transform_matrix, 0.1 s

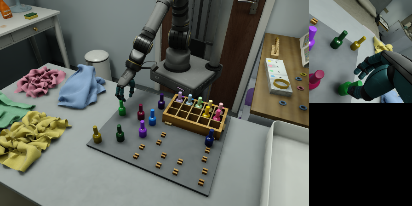R 484 52 892, -1 1 -100, 99 -10 -1, 24, tips 13 21 105, 20 58 105, 6 58 105. Base. Camera 948 589 1439, -59 -50 -64, -65 76 1
matrix: 0.105 0.994 -0.007 0.484 0.994 -0.105 0.006 0.052 0.005 -0.008 -1.000 0.892; gripper: 0.024; thumb: 0.013 0.021 0.105; index: 0.020 0.058 0.105; middle: 0.006 0.058 0.105
base: 0.000 0.000 0.000

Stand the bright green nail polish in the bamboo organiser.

matrix: 0.079 0.997 0.005 0.498 0.997 -0.079 0.003 0.029 0.003 0.005 -1.000 0.889
base: 0.000 0.000 -0.001
